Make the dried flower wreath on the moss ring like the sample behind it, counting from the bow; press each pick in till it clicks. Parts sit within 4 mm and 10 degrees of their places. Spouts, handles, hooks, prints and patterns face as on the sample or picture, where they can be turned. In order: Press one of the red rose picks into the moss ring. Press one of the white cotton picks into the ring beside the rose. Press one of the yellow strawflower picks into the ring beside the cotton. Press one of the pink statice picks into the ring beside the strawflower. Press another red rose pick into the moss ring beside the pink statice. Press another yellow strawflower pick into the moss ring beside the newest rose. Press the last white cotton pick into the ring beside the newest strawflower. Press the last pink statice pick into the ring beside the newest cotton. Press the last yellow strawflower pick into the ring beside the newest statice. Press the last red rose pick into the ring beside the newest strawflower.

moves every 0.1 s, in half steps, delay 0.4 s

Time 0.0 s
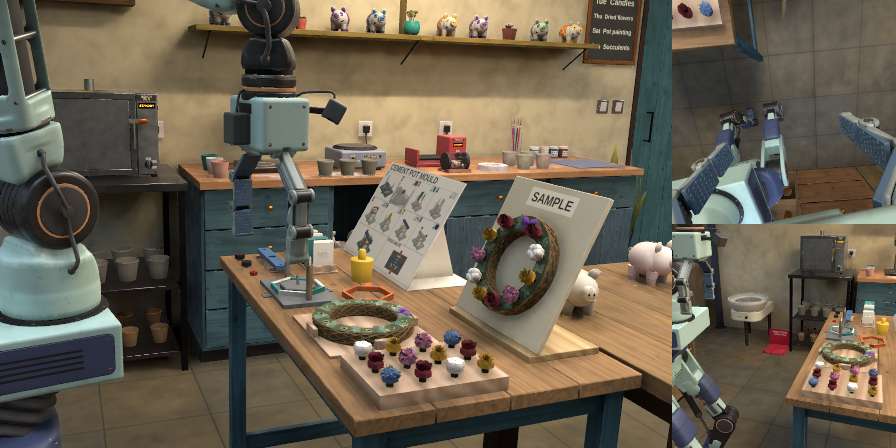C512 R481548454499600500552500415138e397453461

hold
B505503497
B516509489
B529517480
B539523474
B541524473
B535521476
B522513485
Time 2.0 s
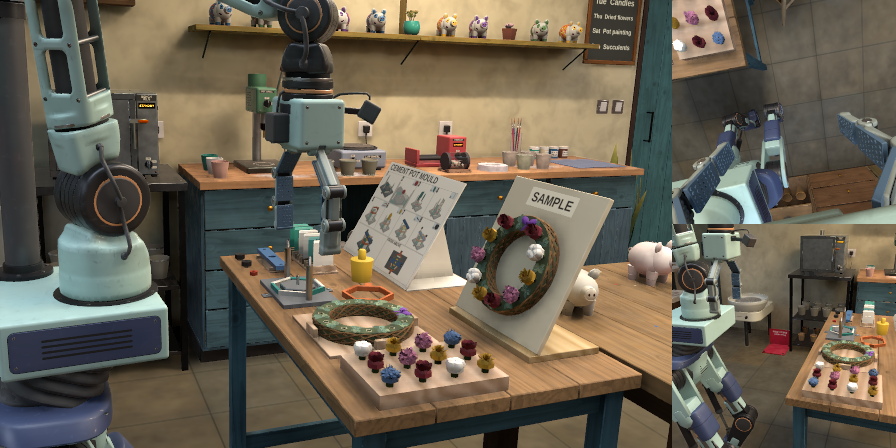C512 R493549470499600500545501411132e409452483

R565542579501480497460
R564538578502480499471
R564540578502480499500
R565542579502482499500
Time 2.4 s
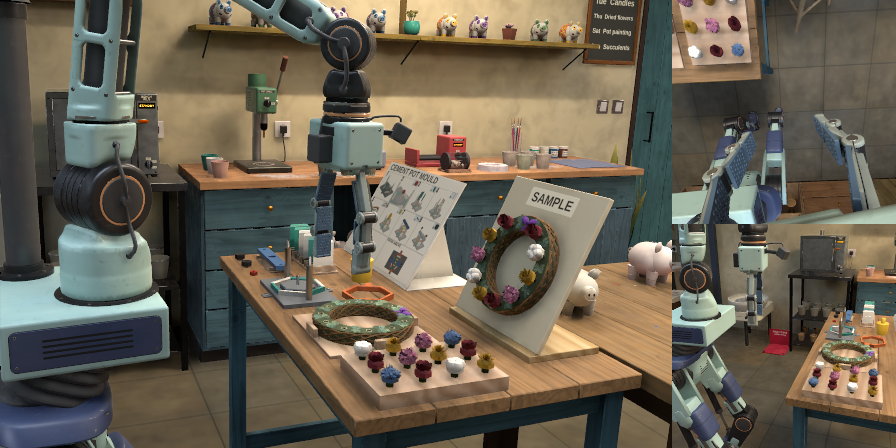C512 R505557485499600500557501418077e425451498

R563540581501482497500
R565540579501480497500
R565540579502480499500e556542552
R564540578502482499500e554544548
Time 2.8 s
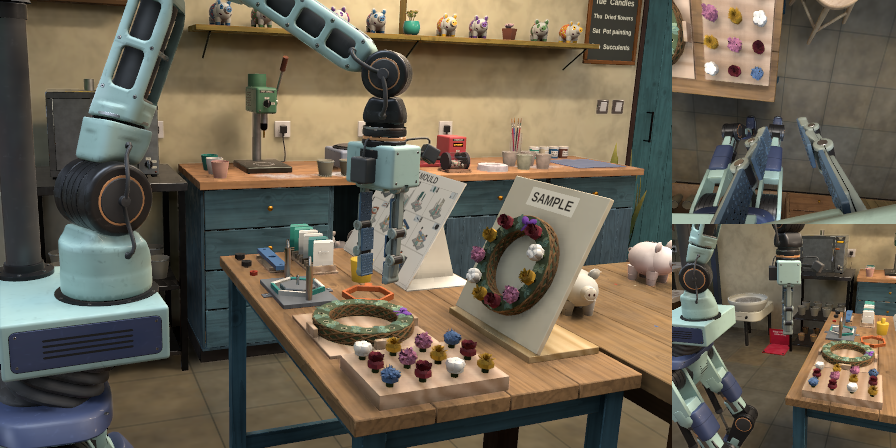C512 R520566502499600500568501427041e441456516

R564538578503482498500e551546541
R565540579502480496500
R565540579501480497500
R565540579502480499500
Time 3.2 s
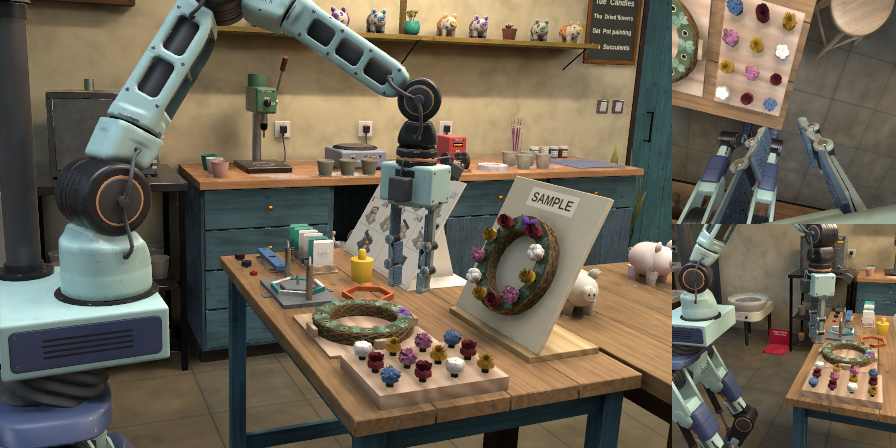C512 R534575519499600499578501438041e455464528

R564542575502482499500
R561548574501482497500
R554558567501482497500
R548566557502482499500
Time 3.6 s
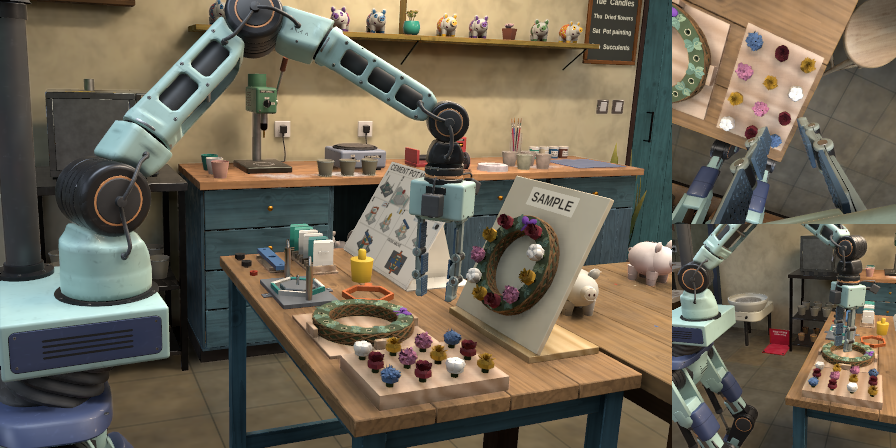C512 R548584537499600499587500450041e467476537

R535564534502484499500
R518550517502488496500
R506528506e503514508
hold
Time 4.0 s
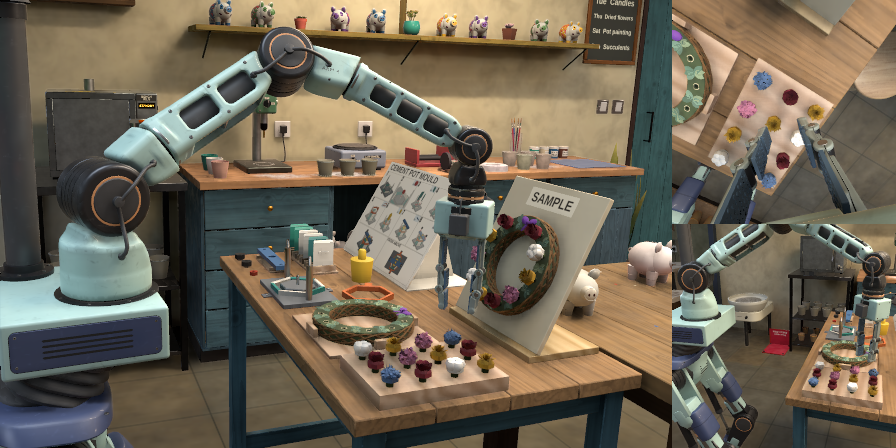C512 R560596552499600499593501463041e479492543

hold
hold
hold
hold
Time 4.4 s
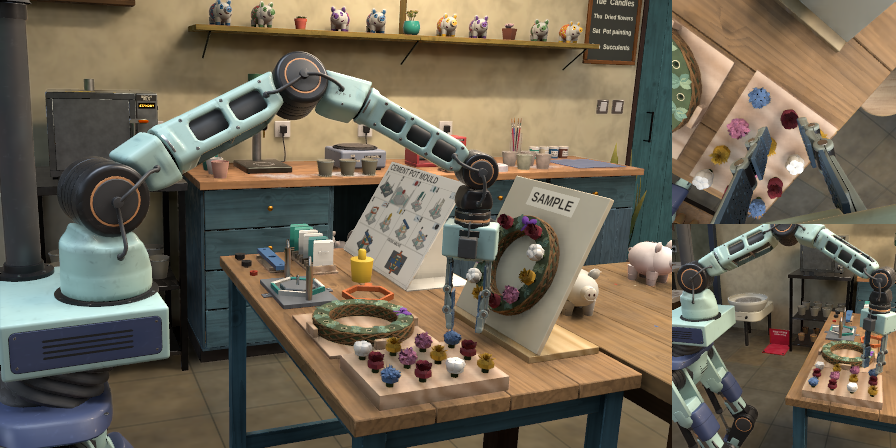C512 R564606556500600500595500470041e484501544

R508520497
R516540494
R513552494
R505550497
R500534500500500500500
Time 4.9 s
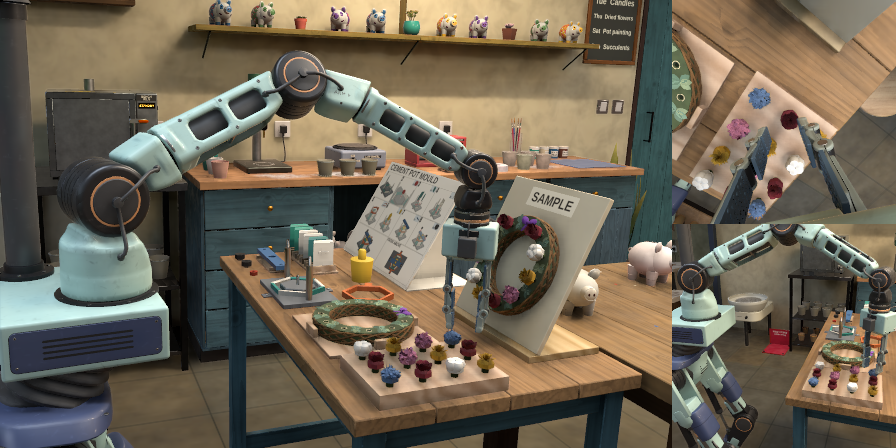C512 R564605556500600500595500469041e483501545

R501516502500500500486
R501506502
R500504500
hold
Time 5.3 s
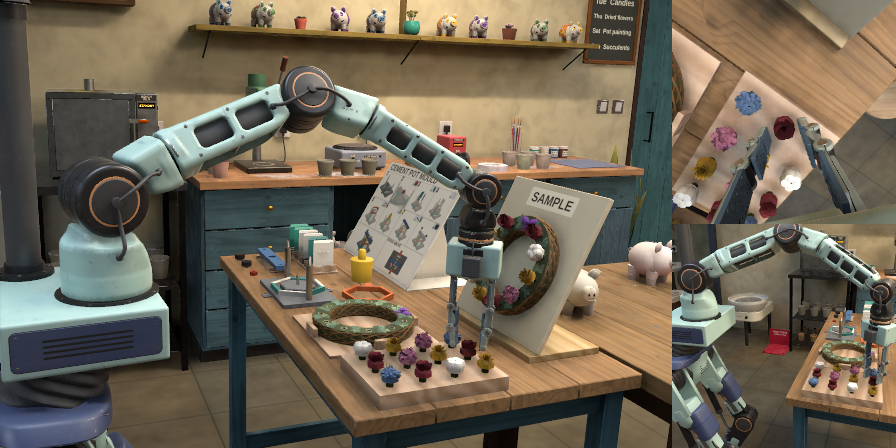C512 R566615555500600500595500470041e487507544

hold
R499500498500500500496
R499494498
R500472500
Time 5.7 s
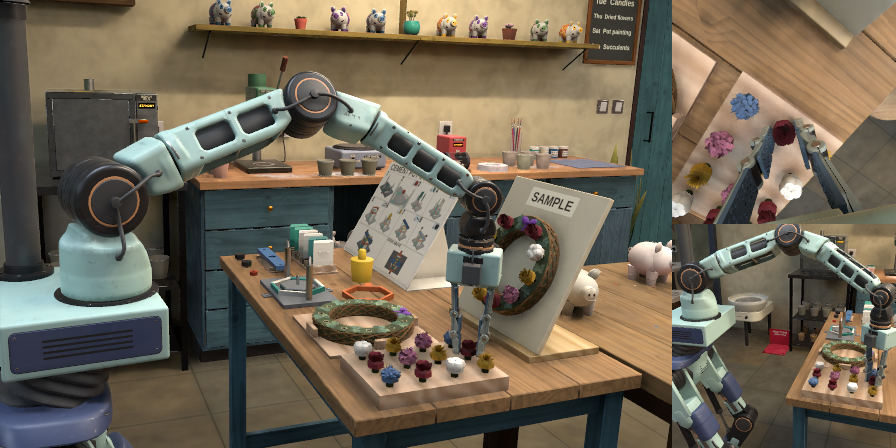C512 R566617555500600500595500470030e488509544

R499448503
R495426511500502500500
R487420523500504500500
R472442548498506501500e466472525
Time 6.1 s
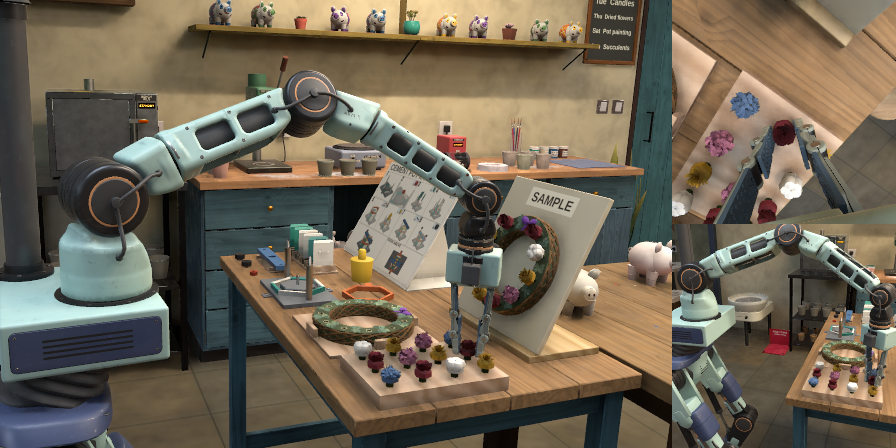C512 R566617555500600500595500469030e488508544

R457470569498506501500e462484540
R450492581498506501500
R448498585500508500500
R448502585501508502500
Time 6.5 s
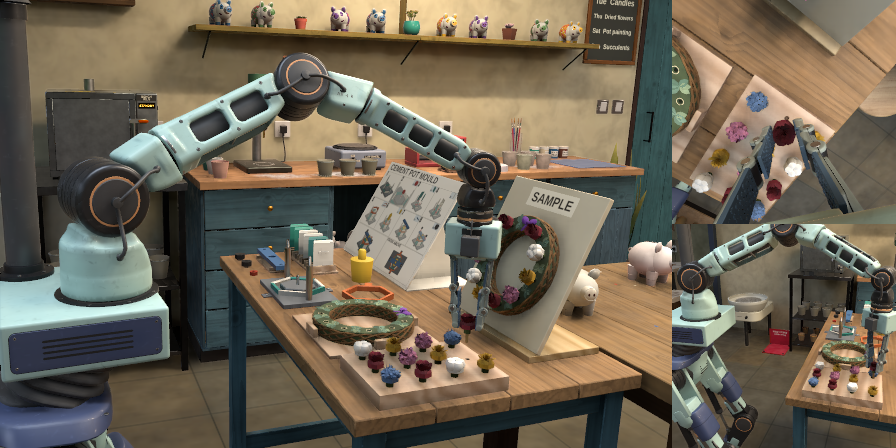C512 R565605557500600500595500468030e484500544

R449502582501506502500
R449502582501506502500
R454502579500506500500
R463502563500506500500e472510530
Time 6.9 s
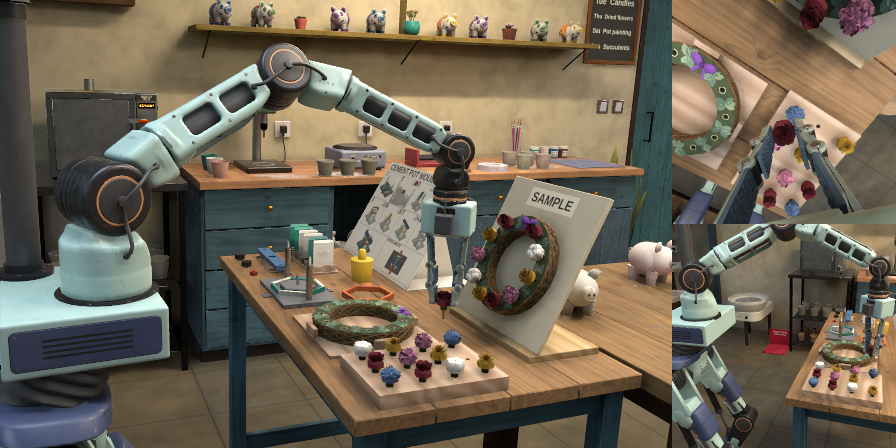C512 R555599574500600500593499463030e475497553

R472502545
R486500522503502501500
R497500507
hold
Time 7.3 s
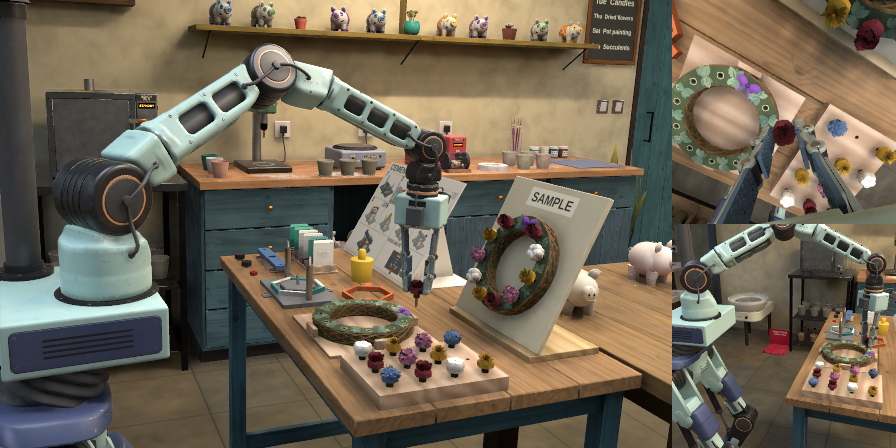C512 R544599592500600500591500458030e468498560

hold
R499516498
R499534498
R499546498499500498500
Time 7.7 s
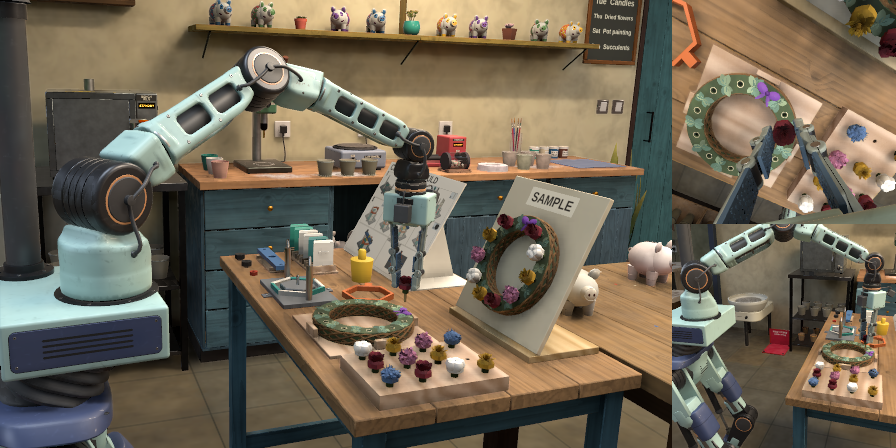C512 R540599598500600500590500456030e466499562

R500546500
R500538500
R500528500
R499524498
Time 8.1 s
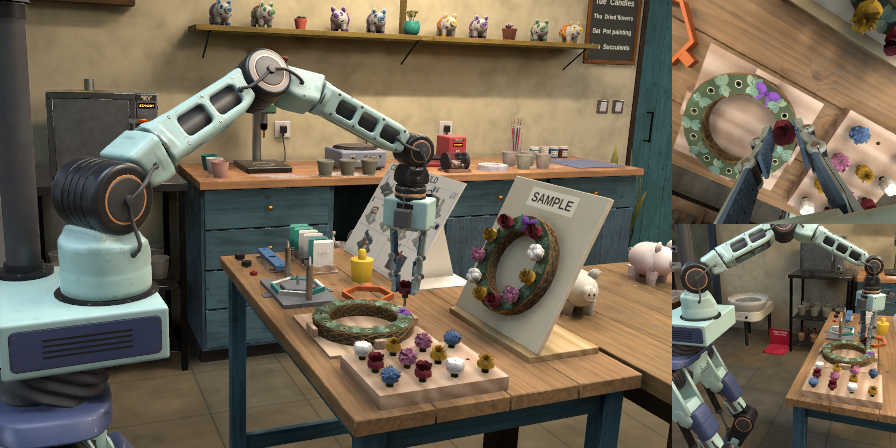C512 R540603598500600500590501457030e466500563

R500522500
R500522500
R500520500
R500514500
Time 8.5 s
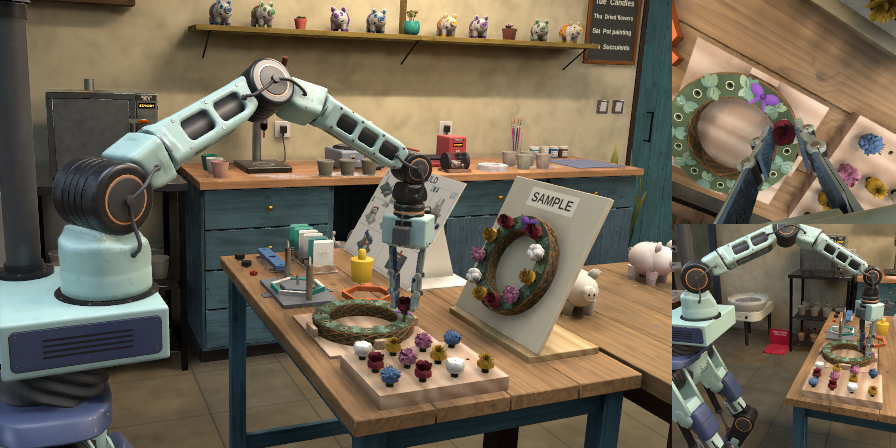C512 R540611598500600500590500457030e467504564

R500512500498500501500
hold
hold
R499508498
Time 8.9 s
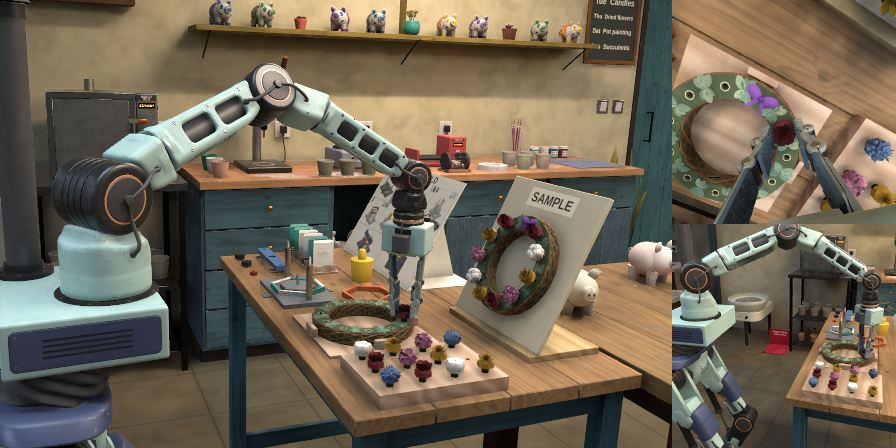C512 R540615598501600500590500457030e468506565

R500502500500500500512
R500500500
R500494500
R498472501
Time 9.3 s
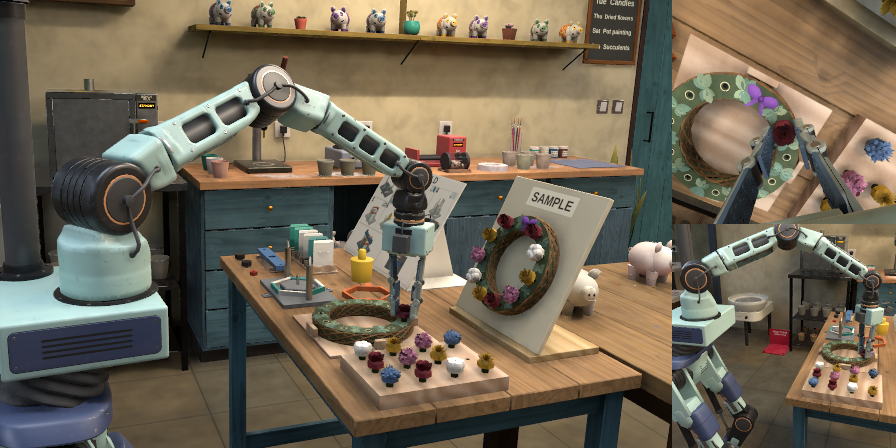C512 R540615598500600500590500457030e469506565

R497452495500500500505
R485446469500498500500e473450489
R470454441500496500500
R459474419500494500500
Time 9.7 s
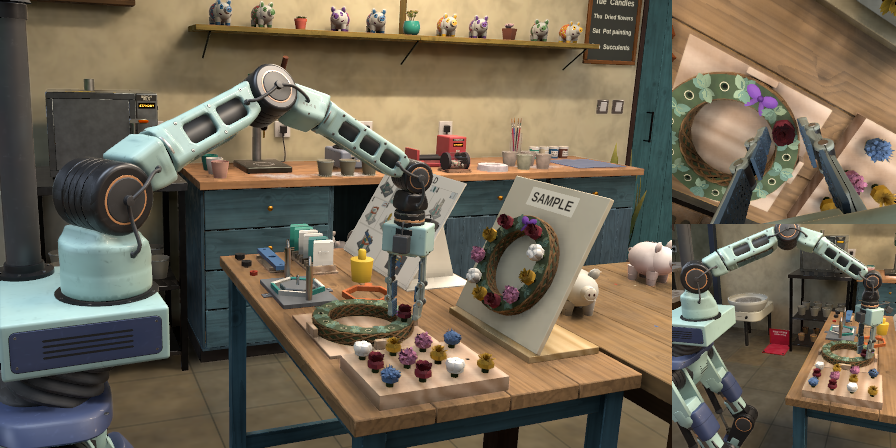C512 R540615598500600500590500456042e469506564

R453496404498492501500
R452508402498490501500
R452508402498490501500
R450506403498490501500
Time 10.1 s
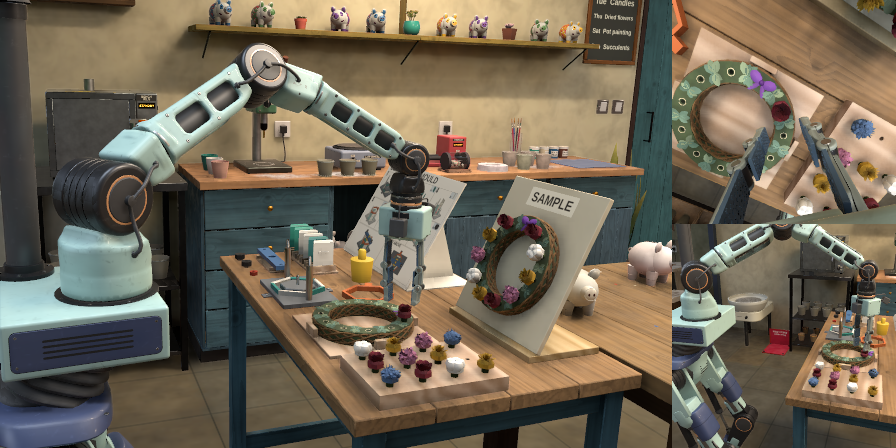C512 R537604591500600500591500458047e464495561

R453506407498492501500e483460463
R461506420498494501500
R472504444498496501500
R487502473
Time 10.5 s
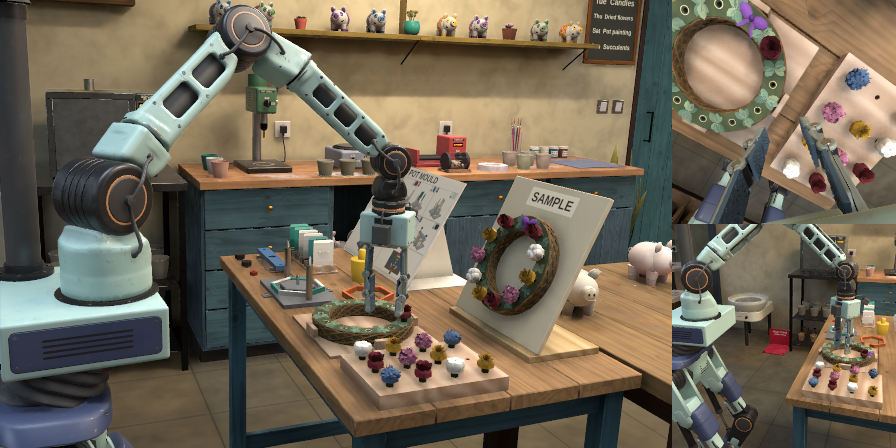C512 R526605570500600501593500464047e458481552

R496500491498498501500
R500500500
hold
R500504500
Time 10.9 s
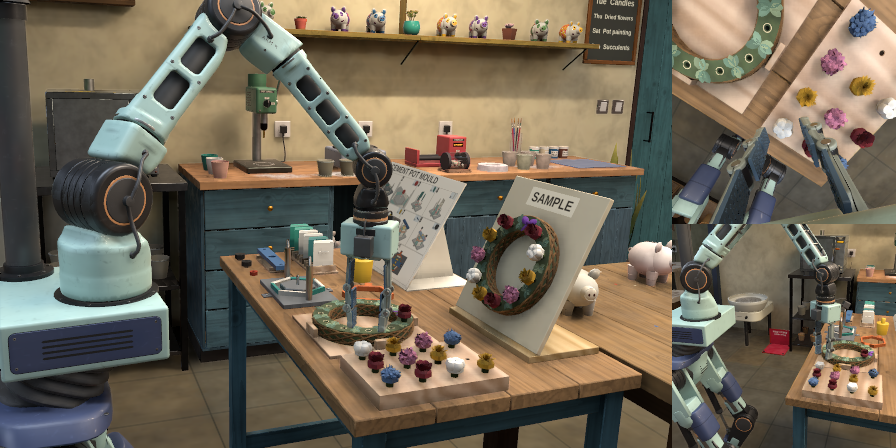C512 R517606553500600501595500469047e456473544

R497518499
R493536497
R495548496
R497546499
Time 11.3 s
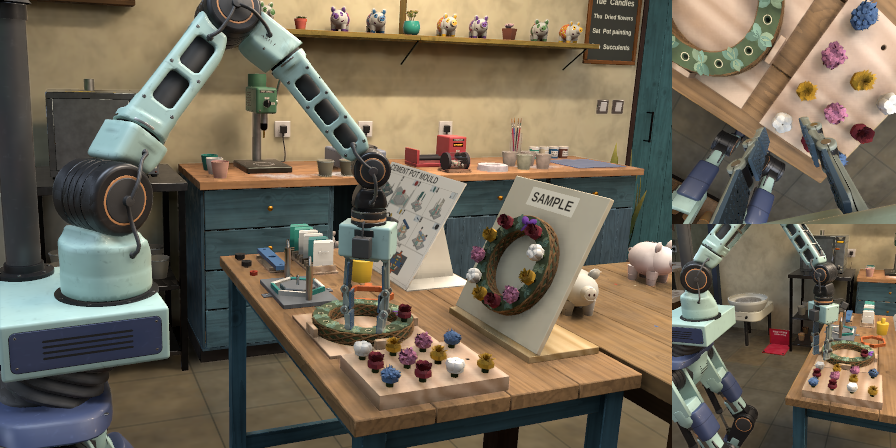C512 R517606552500600500595500470047e456473544

R500532500
R500516500500500500482
R500506500
R501502502
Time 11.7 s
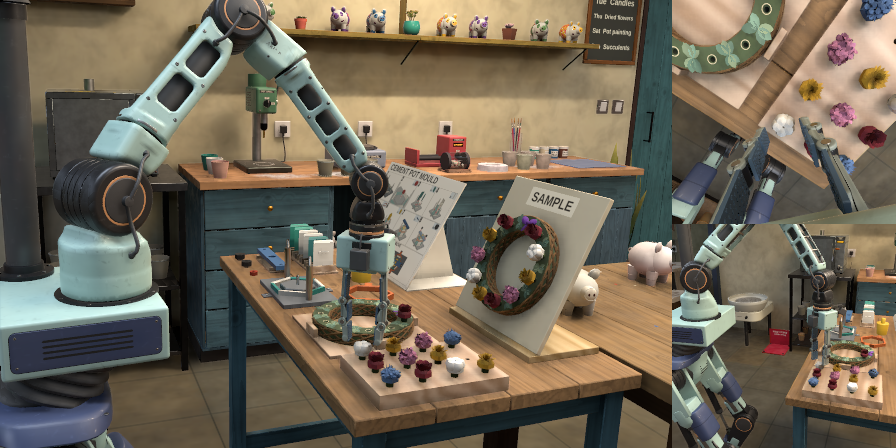C512 R516613552500600500595500470047e459476546

hold
hold
hold
R500492500500500500495
